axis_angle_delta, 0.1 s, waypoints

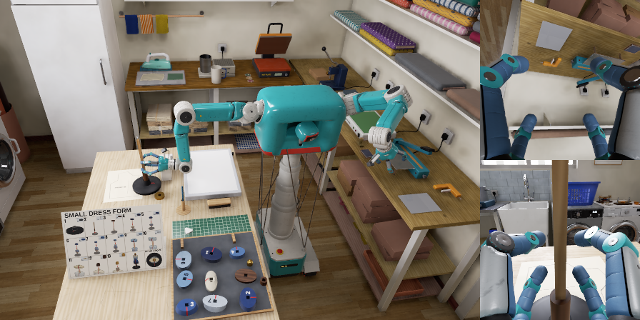R 66 -813 151, -10 -99 6, -70 3 -71, 44, tips 0 -28 123, 29 0 123, 0 29 123, -29 0 123. L 474 260 375, -23 59 -77, -48 -76 -44, 84, tips 0 48 123, 49 0 123, 0 -49 123, -49 0 123. Base. Camera 1552 -623 1257, -79 16 -60, 17 98 4

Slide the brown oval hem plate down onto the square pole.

right position: 0.1 0.4 0.0; rotation: 0.99 -0.14 0.00 1.1; gripper: 4.3; thumb: 0.0 0.0 -0.1; index: 0.0 0.0 0.0; middle: 0.0 0.1 0.0; ring: 0.0 0.0 0.0
left position: 0.0 0.0 0.0; rotation: -0.87 -0.19 0.46 0.3; gripper: 8.5; index: 0.0 0.0 0.0; middle: 0.0 0.0 0.0; ring: 0.0 0.0 0.0
base: 0.0 0.0 0.0
